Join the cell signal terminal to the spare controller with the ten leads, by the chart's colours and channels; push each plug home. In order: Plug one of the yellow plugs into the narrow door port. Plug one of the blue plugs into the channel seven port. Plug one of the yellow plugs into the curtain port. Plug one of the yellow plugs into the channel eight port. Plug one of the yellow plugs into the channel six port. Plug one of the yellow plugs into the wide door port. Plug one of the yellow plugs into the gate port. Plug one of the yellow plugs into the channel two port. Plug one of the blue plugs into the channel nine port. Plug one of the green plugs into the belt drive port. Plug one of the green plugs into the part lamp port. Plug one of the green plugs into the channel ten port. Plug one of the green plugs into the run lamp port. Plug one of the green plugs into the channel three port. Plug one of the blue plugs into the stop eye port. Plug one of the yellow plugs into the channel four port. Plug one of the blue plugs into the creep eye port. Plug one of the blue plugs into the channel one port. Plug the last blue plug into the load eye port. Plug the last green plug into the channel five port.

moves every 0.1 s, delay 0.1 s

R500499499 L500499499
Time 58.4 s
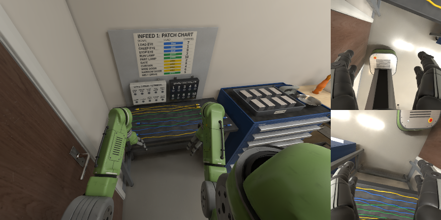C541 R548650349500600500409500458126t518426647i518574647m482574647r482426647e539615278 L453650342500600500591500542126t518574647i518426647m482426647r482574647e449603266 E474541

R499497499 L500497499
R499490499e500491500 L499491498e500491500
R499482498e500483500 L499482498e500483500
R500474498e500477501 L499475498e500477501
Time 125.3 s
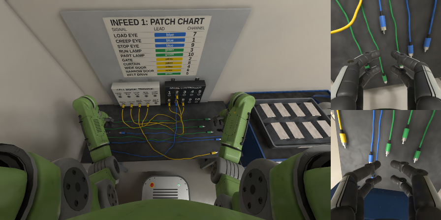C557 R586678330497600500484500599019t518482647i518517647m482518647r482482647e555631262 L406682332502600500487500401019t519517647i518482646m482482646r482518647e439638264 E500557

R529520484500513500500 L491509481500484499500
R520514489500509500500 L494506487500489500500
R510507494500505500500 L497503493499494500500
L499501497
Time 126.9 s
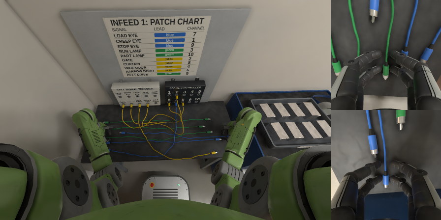C557 R597695325498600500506500600012t518486646i518513646m482514646r482486646e556636261 L403694326502600500509500400014t519514646i518485646m482484646r482515646e440642260 E500557

R499504499t500497502i500505502 L500504499t500488494i500518492m500519492
Rt500497503i500504503m500504502r500496502 Lt500506503i500493504m500495502r500505502
Rt500503499i500494498m500496499r500504499 Lt500496499i500508498m500511497r500489496
Rt500515493i500477489m500479490r500521490 Lt500484492i500523487m500526487r500474486
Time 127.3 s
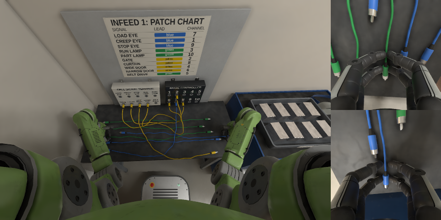C557 R598694325498600500506500600008t518487646i518511646m482514646r482486646e557636261 L403695326502600500509500400002t519510645i518492644m482487644r482512644e440642260 E500557

Rt500525486i500465477m500465479r500535479 Lt500474484i500535475m500538476r500462475
Rt500526484i500465474m500461474r500539474 Li500533476
Ri500466475m500462475r500538475
Rt500524485
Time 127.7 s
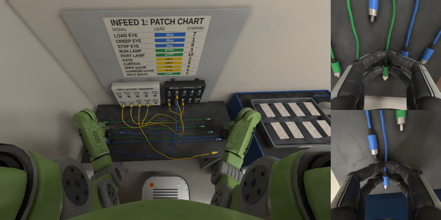C557 R597695325498600500506500600000t518492644i518505644m482511644r482488644e556636261 L403695326502600500509500400000t519507644i518495643m482489644r482511644e440642260 E500557

Lr500463476
hold
R499501499 L501501499
R498494499 L501493499500500500500
R497485499500499500500 L502483500500501501500
R493475503500496499500e498490500 L510473504500504502500i500532477r500463476e500499501
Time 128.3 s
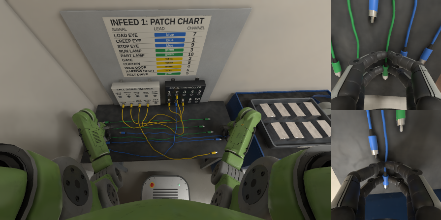C557 R597692324498600500505500600000t518492644i518505644m482511644r482488644e556635260 L403692325501600500509500400000t519507644i518495643m482489644r482511644e440641259 E500557

R487470507500492498500e499492502 L521470507500509502500e503494503
R475475513500485499500 L534474513500514501500
R466482520500479500500 L544479518500518500500
R461487523500476500500 L548483521500520499500
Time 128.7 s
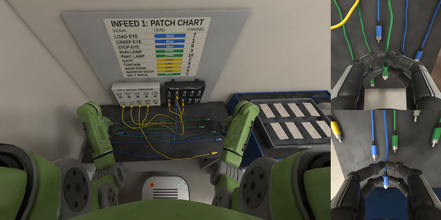C557 R586683332500600500481500598000t518492644i518505644m482511644r482488644e555634262 L419681332499600500487500401000t519507644i518495643m482489644r482511644e443640261 E500557

R462487524500475500500 L548484522500522499500
R465489521500476501500 L549485522500523499500
R468491519500476501500 L549486521500524499500
R470493518500476501500 L547488520500525499500
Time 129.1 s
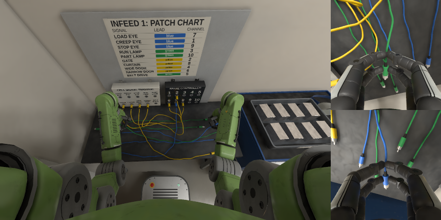C557 R573679339500600499452501588000t519492644i518505644m482511644r482488644e553631267 L437676339499600500459499409000t519507644i518495643m482489644r482511644e446637266 E500557

R471493517501476500500 L544490520500526499500
R473494516501476500500 L541492520500527499500
R474495516500476501500i500466476 L539493519500527499500
R475497516500476501500 L538494518500527499500
